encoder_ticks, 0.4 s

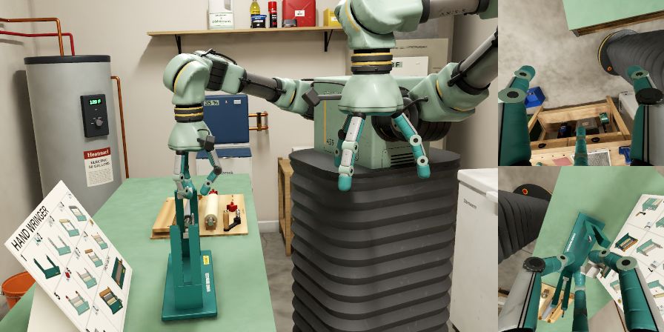R joints 108 0 -99 73 -103 105 -122, 510 69 274, -1 -1 -100, 94 -35 -1, 27, tips 0 -19 145, 20 10 146, -20 10 146. L joints 5 125 6 119 -84 99 -94, 317 413 367, 0 0 -100, 0 -100 0, 142, tips 0 82 147, 71 -41 147, -71 -41 147. Torso joints 444. Base. Camera 747 994 539, -36 -91 -22, -93 37 -3
3279,2046,916,2874,878,3246,661,27,0,-19,145,20,10,146,-20,10,146,2099,3472,2118,3398,1087,3175,984,142,0,82,147,71,-41,147,-71,-41,147,444,0,0,2048

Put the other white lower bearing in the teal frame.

3247,1989,900,2787,877,3221,580,12,0,-19,145,15,9,144,-15,9,144,2099,3473,2120,3399,1088,3175,986,142,0,82,147,71,-41,147,-71,-41,147,444,0,0,2048
